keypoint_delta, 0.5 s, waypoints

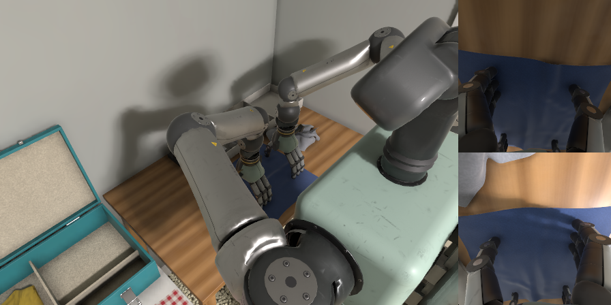R 172 869 849, 1 100 0, 71 -1 -70, 121, tips 0 -70 146, 23 68 147, 0 69 146, -23 69 146. L 45 868 718, 0 100 -1, -72 0 70, 120, tips 0 69 146, 23 -69 147, 0 -69 146, -23 -68 146. Base. Camera 886, -2 69 72, 100 3 0

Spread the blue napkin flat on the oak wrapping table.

R499493501504500495497498503t500504501i500497501m500497501r500497501 L499493501506501494498499502t500496500i500503501m500503501r500503501 B500500500
